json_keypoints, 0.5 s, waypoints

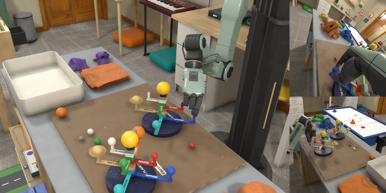R 345 336 868, 0 0 -100, 29 96 0, 12, tips 20 35 148, 21 77 150, 8 54 76, -13 52 67. Base. Camera 691 1274 1543, -13 -84 -53, -99 16 0
{"arm": {"points": [345.1, 336.4, 987.6, 340.3, 321.0, 867.7, 349.5, 351.3, 867.6], "thumb": [20.4, 35.1, 148.4], "index": [20.6, 77.4, 149.9], "middle": [8.4, 54.2, 76.0], "ring": [-13.3, 52.0, 67.0]}, "base": [0.0, 0.0, 0.000]}

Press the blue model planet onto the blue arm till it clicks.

{"arm": {"points": [345.2, 336.4, 981.2, 342.2, 326.6, 861.3, 348.0, 345.8, 861.2], "thumb": [21.3, 43.1, 146.4], "index": [21.8, 68.8, 147.8], "middle": [8.3, 53.5, 76.6], "ring": [-13.3, 52.1, 66.9]}, "base": [-0.2, 0.0, 0.001]}
